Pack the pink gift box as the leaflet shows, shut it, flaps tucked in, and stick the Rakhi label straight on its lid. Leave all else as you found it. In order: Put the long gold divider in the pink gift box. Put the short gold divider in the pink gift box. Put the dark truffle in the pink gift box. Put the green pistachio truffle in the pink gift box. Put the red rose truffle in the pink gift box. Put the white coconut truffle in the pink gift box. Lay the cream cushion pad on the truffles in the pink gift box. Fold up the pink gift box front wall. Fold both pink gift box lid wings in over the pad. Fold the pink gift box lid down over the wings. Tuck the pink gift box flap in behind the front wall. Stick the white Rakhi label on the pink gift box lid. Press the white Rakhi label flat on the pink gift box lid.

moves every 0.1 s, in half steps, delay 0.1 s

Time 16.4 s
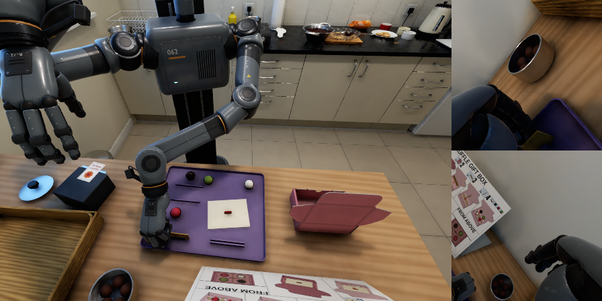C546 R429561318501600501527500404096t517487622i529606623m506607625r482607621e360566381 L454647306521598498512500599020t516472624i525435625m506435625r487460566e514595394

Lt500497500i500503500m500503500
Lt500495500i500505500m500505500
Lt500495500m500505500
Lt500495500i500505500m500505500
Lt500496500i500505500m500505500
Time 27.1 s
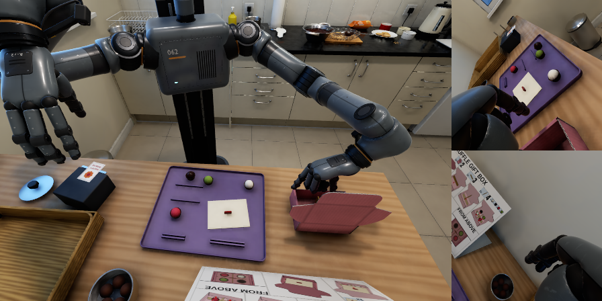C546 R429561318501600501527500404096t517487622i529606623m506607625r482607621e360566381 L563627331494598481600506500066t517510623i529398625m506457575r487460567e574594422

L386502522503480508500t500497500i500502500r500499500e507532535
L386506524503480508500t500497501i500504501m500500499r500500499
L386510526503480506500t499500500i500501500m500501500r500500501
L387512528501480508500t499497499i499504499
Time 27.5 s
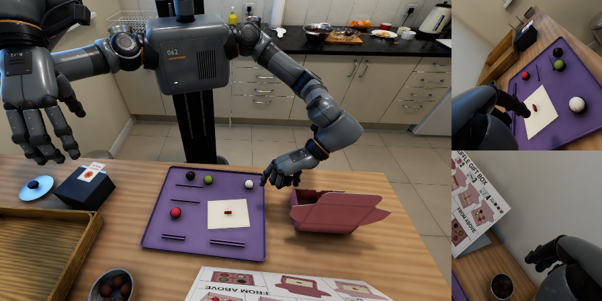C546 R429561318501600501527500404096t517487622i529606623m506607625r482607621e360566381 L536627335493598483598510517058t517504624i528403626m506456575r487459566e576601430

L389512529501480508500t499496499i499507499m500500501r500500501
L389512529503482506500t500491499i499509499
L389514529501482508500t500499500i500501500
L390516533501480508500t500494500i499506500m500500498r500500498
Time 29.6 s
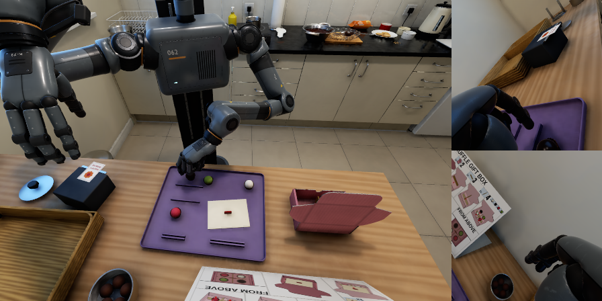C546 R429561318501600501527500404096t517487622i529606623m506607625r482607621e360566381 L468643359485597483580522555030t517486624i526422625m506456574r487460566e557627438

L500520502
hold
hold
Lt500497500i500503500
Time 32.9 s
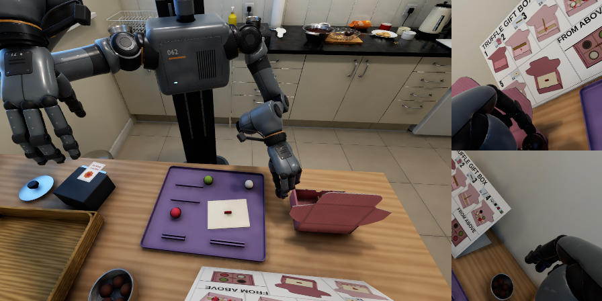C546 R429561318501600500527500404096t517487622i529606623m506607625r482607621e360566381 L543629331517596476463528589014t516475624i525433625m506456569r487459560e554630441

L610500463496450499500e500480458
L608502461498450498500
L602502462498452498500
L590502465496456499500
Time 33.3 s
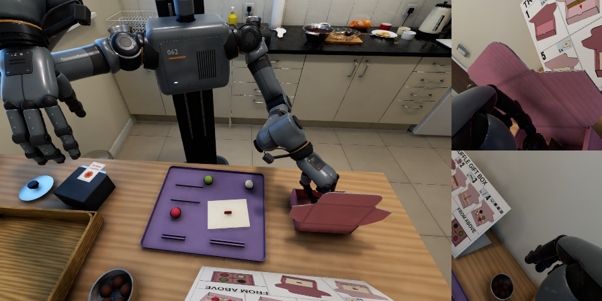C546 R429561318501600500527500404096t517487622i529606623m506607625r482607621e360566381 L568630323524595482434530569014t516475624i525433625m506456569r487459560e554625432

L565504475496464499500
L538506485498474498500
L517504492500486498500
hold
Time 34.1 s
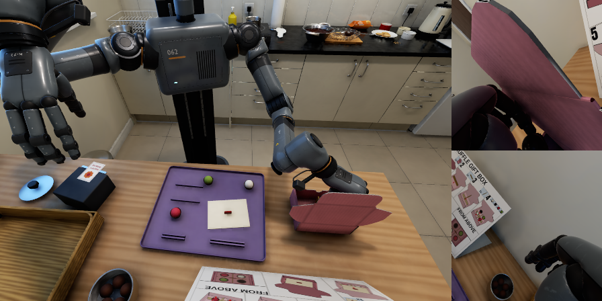C546 R429561318501600501527500404096t517487622i529606623m506607625r482607621e360566381 L583631317530595488417532546014t516475624i525433625m506456569r487459560e552620421

L496530499
L496542499
L498548498
L502546500
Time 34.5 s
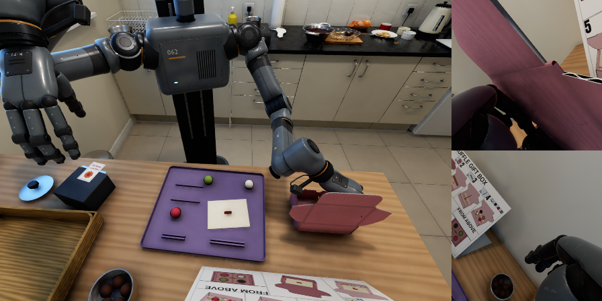C546 R429561318501600501527500404096t517487622i529606623m506607625r482607621e360566381 L582637317530595488417532546014t516475624i525433625m506456569r487459560e551621422

L504540501
L504530501
L504522501i500503499
L502512500t501499500i500501500
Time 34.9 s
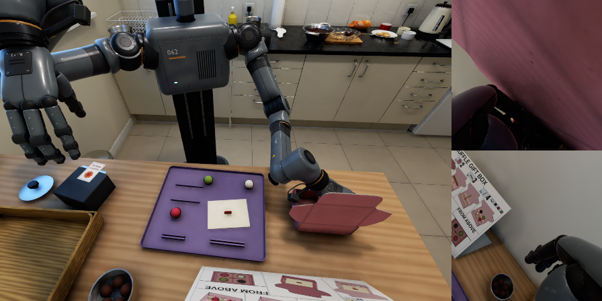C546 R429561318501600501527500404096t517487622i529606623m506607625r482607621e360566381 L583646317530595488417532546014t516475624i525433625m506456569r487459560e550623424

Lt500501500i500499500
L500498500t500502500i500499500
Lt500502500i500498500e508496501
Lt500502500
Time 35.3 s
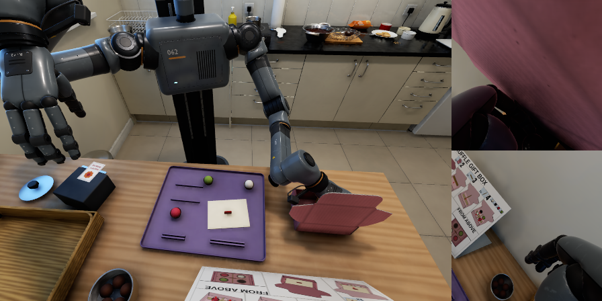C546 R429561318501600501527500404096t517487622i529606623m506607625r482607621e360566381 L584647317530595488417532546016t516477624i525432625m506456569r487459560e550623424

Lt500501500i500498500m500500501r500500501
Lt500499500m500500503r500501503
Lt500499500m500500505r500501505
hold
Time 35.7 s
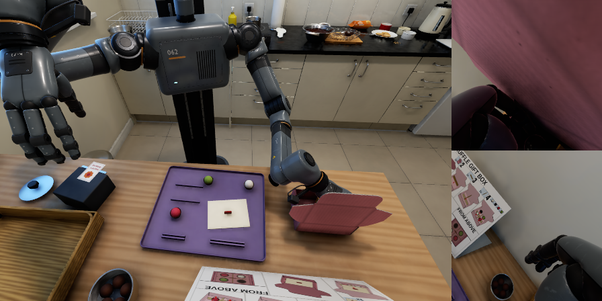C546 R429561318501600501527500404096t517487622i529606623m506607625r482607621e360566381 L584647317530595488417532546018t516478624i526430625m506456570r487459561e551623424

hold
L496486501m500500501r500500501
L492470499
L494448499m500500501r500500501
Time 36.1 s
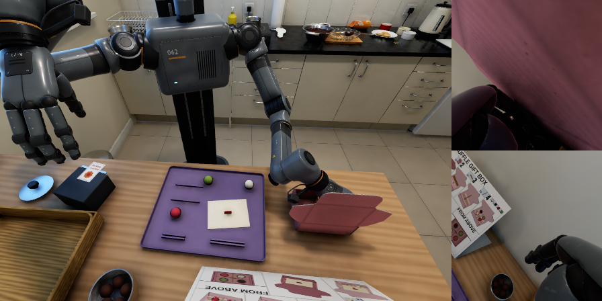C546 R429561318501600501527500404096t517487622i529606623m506607625r482607621e360566381 L583645317530595488417532546018t516477624i526430625m506456574r487460565e551623424

L497436505t500501500
L494440531498498502500
L484452561497498505500t500502500i500499500
L467468583495498505500
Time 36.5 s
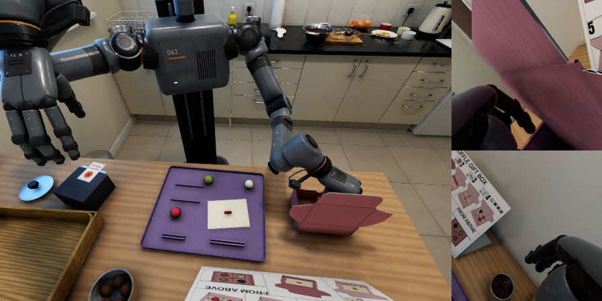C546 R429561318501600501527500404096t517487622i529606623m506607625r482607621e360566381 L582634320529595487417532545018t516478624i526430625m506456574r487460566e552622424

L450480594492498503500i500498500e499540569
L432490590492502503500t500501500e494538572
L418494580492506503500t500501500i500498500
L408496567492510503500t500502500
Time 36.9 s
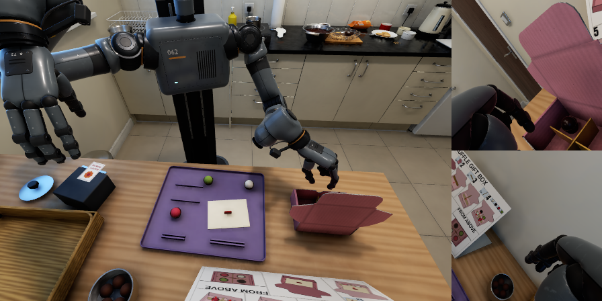C546 R429561318501600501527500404096t517487622i529606623m506607625r482607621e360566381 L569628340526594480416533544021t516479624i526428625m506456574r487460566e552630439

L401498558494514503500
L396500549494516503500t500502500i500498500
L393504541495518505500e478516529
L391508531499520506500t500502500i500498500e478512519
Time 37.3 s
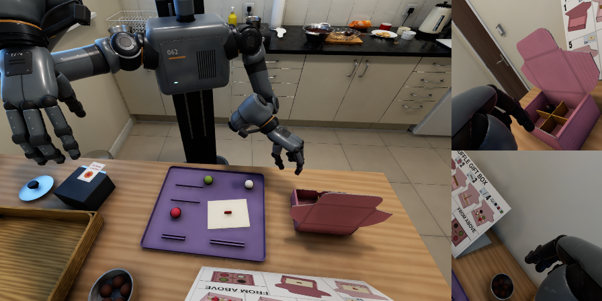C546 R429561318501600501527500404096t517487622i529606623m506607625r482607621e360566381 L550627351523594473420534550023t516481624i526427625m506456574r487460566e546636450

L390510525501522508500e473512510
L388510520501522510500t500503500i500498500e468512500
L389512515504522512500e465510495
L389516511510524513500i500498500e460508487
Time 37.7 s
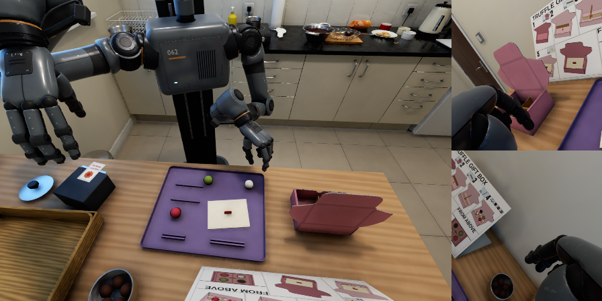C546 R429561318500600501527500404096t517487622i529606623m506607625r482607621e360566381 L522630357512594469428529563027t516483624i526424625m506456574r487460566e541639453

L392518507512524516500e455508484
L400522506517522520500t500502500i500498500e453508482
L414524506521520519500t501502500
L438522505519516518500
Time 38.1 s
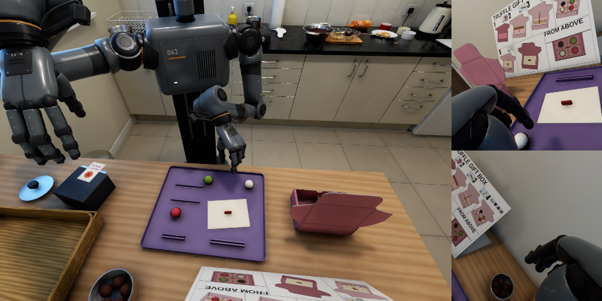C546 R429561318501600501527500404096t517487622i529606623m506607625r482607621e360566381 L501634359498597477436516575029t516484624i526423625m506456574r487460566e531641449

L464518503514510514500i500499500
L484510502509506509500
L496502503
hold
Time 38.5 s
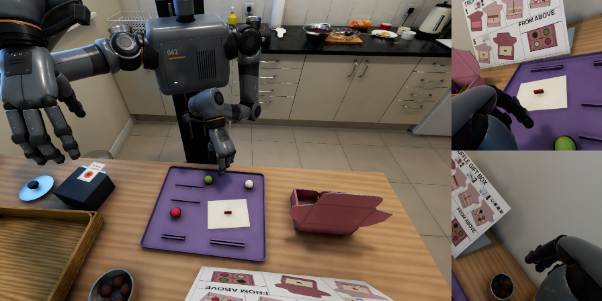C546 R429561318501600501527500404096t517487622i529606623m506607625r482607621e360566381 L491638360486598489442501582031t517486624i526421625m506456574r487460566e525641448

hold
L489508491
L475520483
L467532478
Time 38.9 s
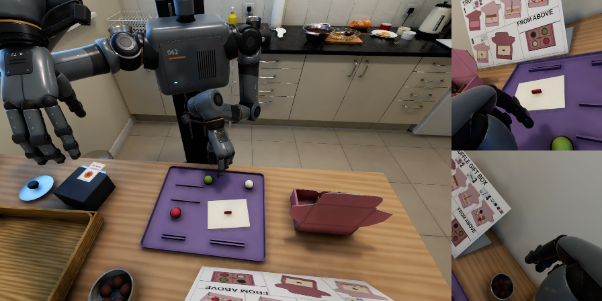C546 R429561318501600501527500404096t517487622i529606623m506607625r482607621e360566381 L490639359486598489442501582031t517486624i526421625m506456574r487460566e525641447

L467540478
L480540489e502500502
L494534497e521498503
L500520500e518498501
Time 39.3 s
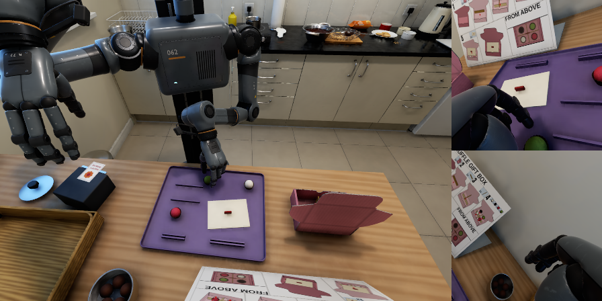C546 R429561318501600501527500404096t517487622i529606623m506607625r482607621e360566381 L484647356486599490442501582031t517486624i526421625m506456574r487460566e523641446

hold
hold
Lt500497500i500503500
L500500502t500491500i499509500
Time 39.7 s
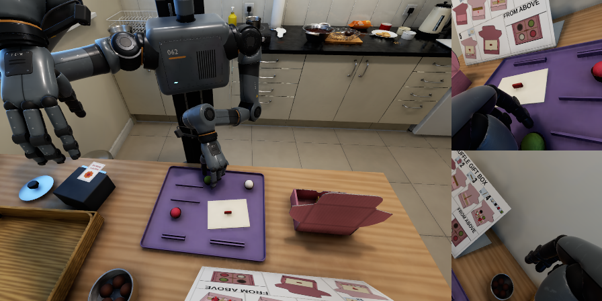C546 R429561318501600501527500404096t517487622i529606623m506607625r482607621e360566381 L484649355486598489443501582031t517486624i526421625m506456574r487460566e525641447

Lt500488500i499513500
Lt500489500i499512500
Lt500496500
Lt500498499i499505498
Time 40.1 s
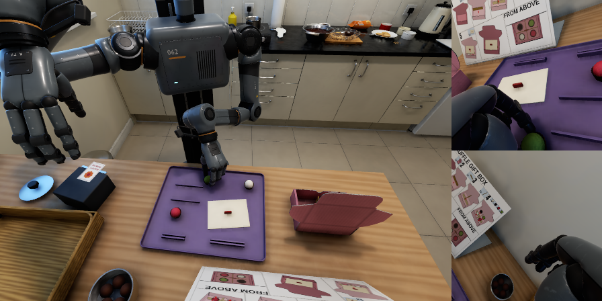C546 R429561318501600501527500404096t517487622i529606623m506607625r482607621e360566381 L484649356486598489442501582017t517477624i526431626m506456574r487460566e525641447

Lt501497499i500505498m500500497r500500498
Lr500500497
Lt501495499m500500497
Lm500500497r500500497
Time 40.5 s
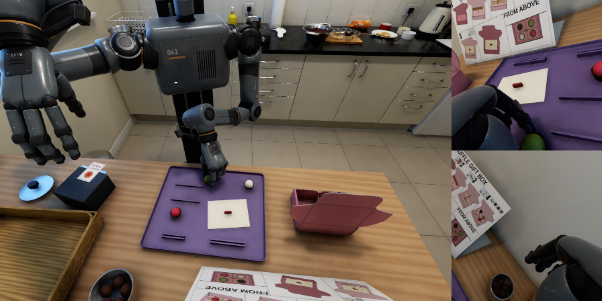C546 R429561318501600501527500404096t517487622i529606623m506607625r482607621e360566381 L484649356486598489442501582018t517479624i525432625m506456572r487460564e525641447

hold
L500496500
L502480498m500500498r500499498
L506462497498500502500
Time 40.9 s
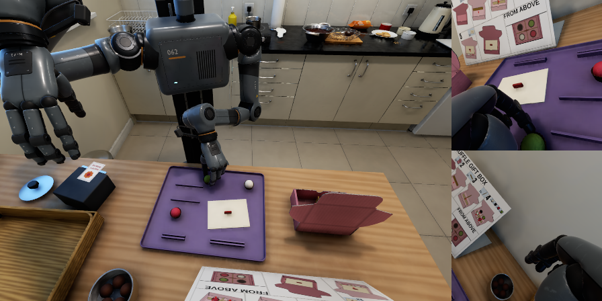C546 R429561318501600501527500404096t517487622i529606623m506607625r482607621e360566381 L484648356486598489442501582018t517478624i525432625m506456569r487460562e525641447

L521440489493500507500e517492475
L539428478490498514500e555480462
L569444462488496516500e569480476
L596472450490494514500e545492504
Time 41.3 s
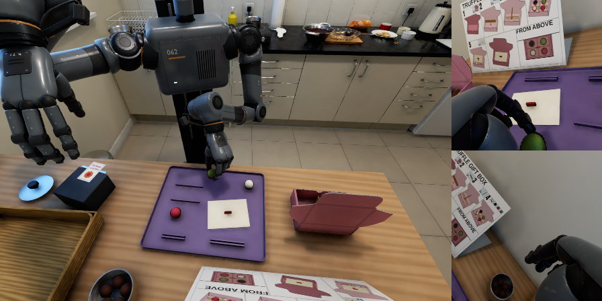C546 R428561318501600501527500404096t517487622i529606623m506607625r482607621e360566381 L488637353481597485442501581018t517478624i525432625m506456568r487459560e530639441

L608490449493492509500
L608498451497488505500
L609502453498486500500
L609502453501484496500
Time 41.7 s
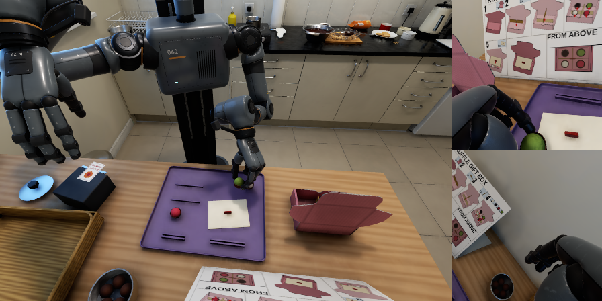C546 R429561318501600500527500404096t517487622i529606623m506607625r482607621e360566381 L514633340475594478436501577018t517478624i525432625m506456568r487459560e539637441

L611500452505482493500
L611498452507480493500e532474465
L609496455507480491500e533468463
L607494455509480491500
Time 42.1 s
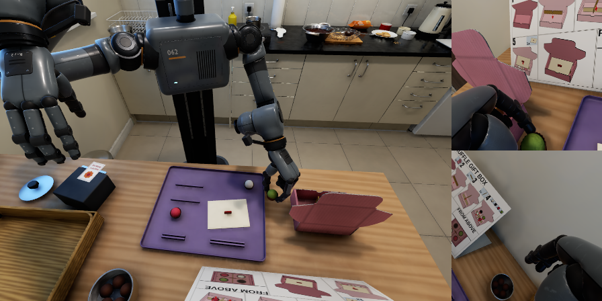C546 R429561318501600500527500404096t517487622i529606623m506607625r482607621e360566381 L538633330482596479426501567018t517478624i525432625m506456568r487459560e545632435

L603494457509478491500
L594496461509478493500
L569498470507484495500
L544498480503488495500
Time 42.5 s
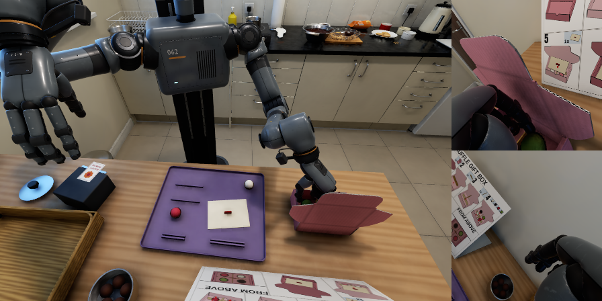C546 R429561318501600500527500404096t517487622i529606623m506607625r482607621e360566381 L560631321489598484417500555018t517478624i525432625m506456568r487459560e550624426

L521500491
L506500499
hold
hold
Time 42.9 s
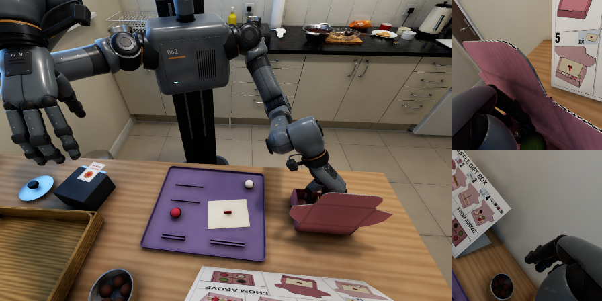C546 R429561318501600501527500404096t517487622i529606623m506607625r482607621e360566381 L564631319491598484415501552018t517478624i525432625m506456568r487459560e551622423

L498514500
L498530500500498500500
L500542500
L500548500
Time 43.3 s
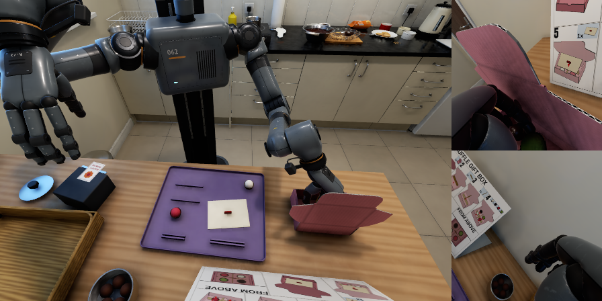C546 R429561318501600501527500404096t517487622i529606623m506607625r482607621e360566381 L564636319492598484414501551018t517478624i525432625m506456568r487459560e550623424

L500546498
L500538498
L501528496
L501522496t501497499i500503499
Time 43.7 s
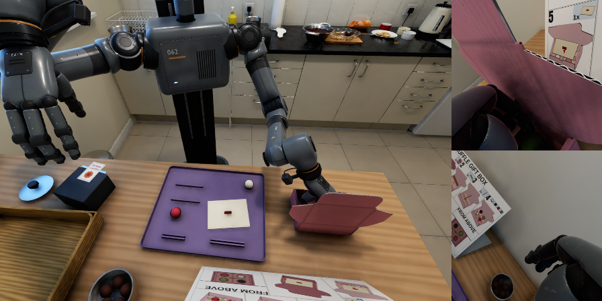C546 R429561318501600501527500404096t517487622i529606623m506607625r482607621e360566381 L564645319492598484414501551018t517478624i525432625m506456568r487459560e549625426

L500512498t500499500i500501500
Lt500501500i500499500
Lt500501500i500499500
Lt500502500i500498500
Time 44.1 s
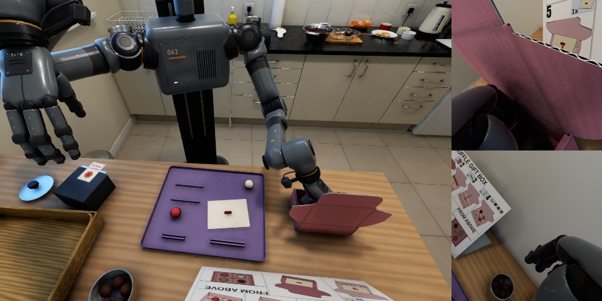C546 R429561318501600501527500404096t517487622i529606623m506607625r482607621e360566381 L564647318492598484414501551019t517479624i526431625m506456568r487459560e548625426

hold
hold
Lt500499500
Lt500499500
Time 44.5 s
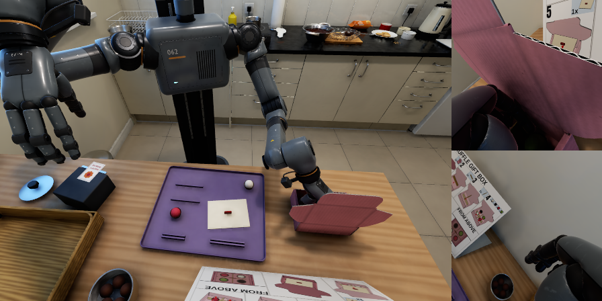C546 R429561318501600501527500404096t517487622i529606623m506607625r482607621e360566381 L564647318492598484414501551022t517481624i526430625m506456568r487459560e548625426

hold
Li500499500m500500501r500500501
Lm500500504r500501503
Li500499500m500500505r500501504
L500496502e508496501
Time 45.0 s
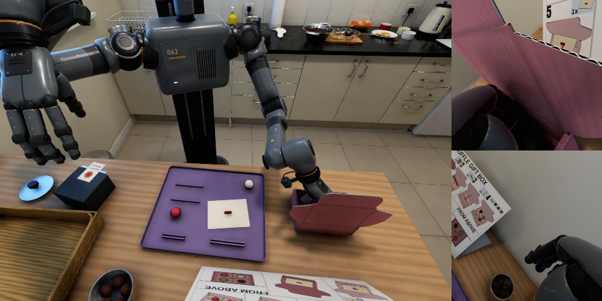C546 R429561318501600501527500404096t517487622i529606623m506607625r482607621e360566381 L564647318492598484414501551021t517480624i526429625m506456570r487459562e548625426

L501484504m500500501
L501468506m500500501r500500502
L499446504t500499500m500500501
L497432508500504500500t500499500i500499500m500500502r500500502
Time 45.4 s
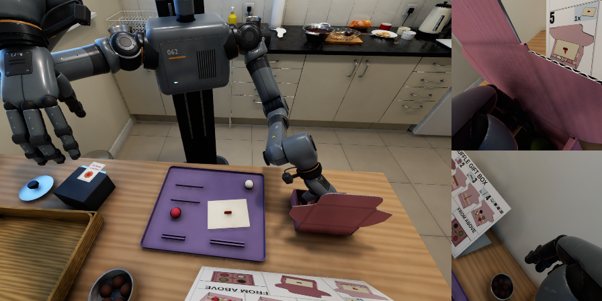C546 R429561318501600501527500404096t517487622i529606623m506607625r482607621e360566381 L564642319492598484414501551021t517480624i526428625m506456573r487460565e550624426

L497448537498514502500t501500500
L493470570495524505500t500501500i500499500
L481484594493530505500
L461486600493536505500t500502500i500499500e514536599
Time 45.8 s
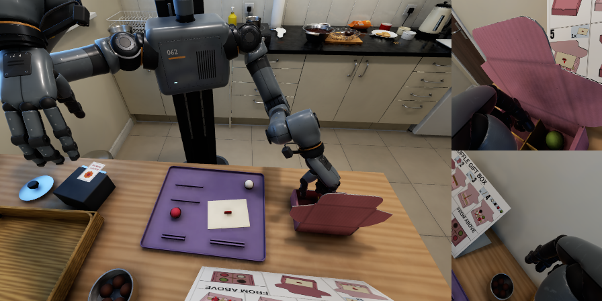C546 R429561318501600501527501404096t517487622i529606623m506607625r482607621e360566381 L563633327489598483420501560021t517480624i526427625m506456575r487460566e552626432

L435484586492542503500e510526585
L412480563494546503500i500498500e500516561
L395480533496548501500t500501500
L388482507498548498500t500501500
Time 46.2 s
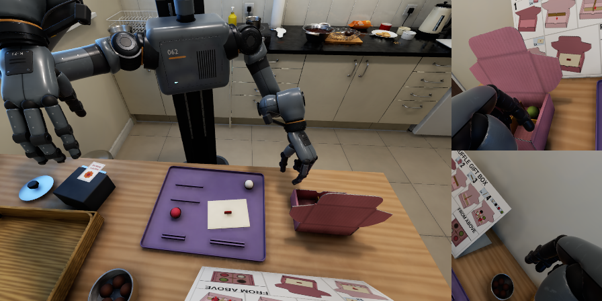C546 R429561318501600501527500404096t517487622i529606623m506607625r482607621e360566381 L547628346481596482445505583024t517481624i526426625m506456575r487460566e554632450

L387484487500546498500i500499500
L385486473502546498500t500502500i500499500
L386490463502544498500
L389492457501542496500t500502500i500499500
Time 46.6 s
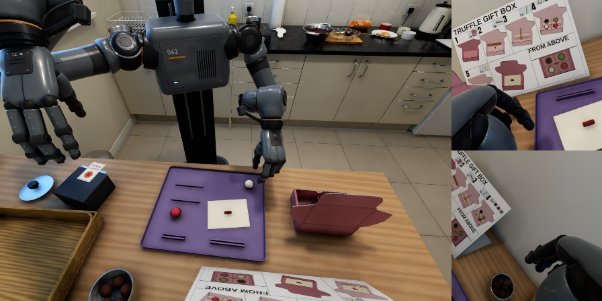C546 R429561318500600501527500404096t517487622i529606623m506607625r482607621e360566381 L522625343478597489477506597026t517483624i526425625m506456575r487460566e552632444

L390496453499542496500i500499500
L390500449499544496500i500498500
L394506448501544496500t500501500
L394512446502546498500t500502500
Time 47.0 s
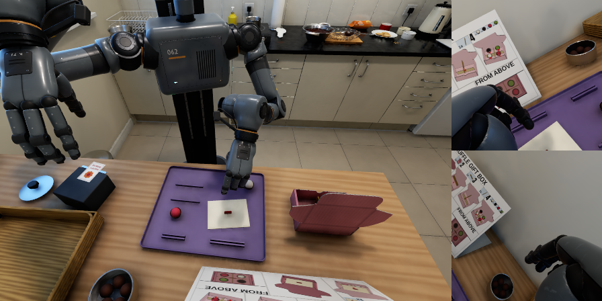C546 R429561318500600500527500404096t517487622i529606623m506607625r482607621e360566381 L498624332480598497510505599028t517484624i526423625m506456575r487460566e548627428

L394520446502548498500i500499500
L398526449502548498500i500499500
L405536459502548498500i500499500e469452440
L419544467500546498500t500501500i500499500e481450448
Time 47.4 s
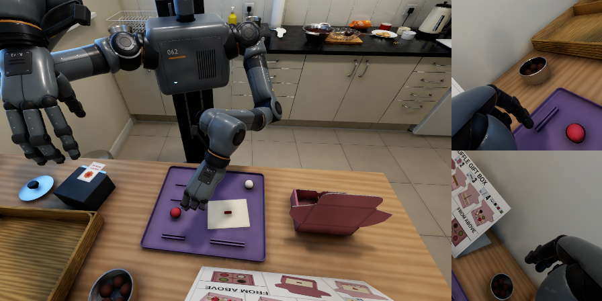C546 R429561318500600500527500404096t517487622i529606623m506607625r482607621e360566381 L475629322484598507545501589030t517486624i526422625m506456575r487460566e539618412

L449542479500536500500e491460465
L475534491500524502500e500474482
L492518497e503488494
L498506500498502502500
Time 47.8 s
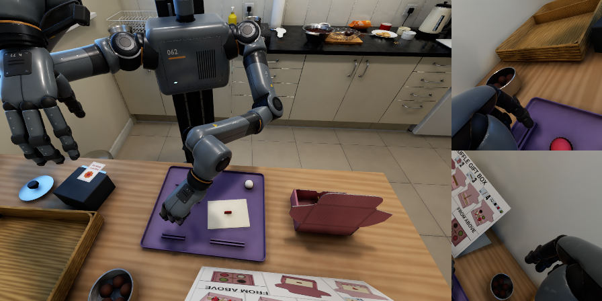C546 R429561318501600501527500404096t517487622i529606623m506607625r482607621e360566381 L465638318487598512565500576031t517486624i526421625m506456575r487460566e536609403

L500500500
hold
L498502502
L491510509
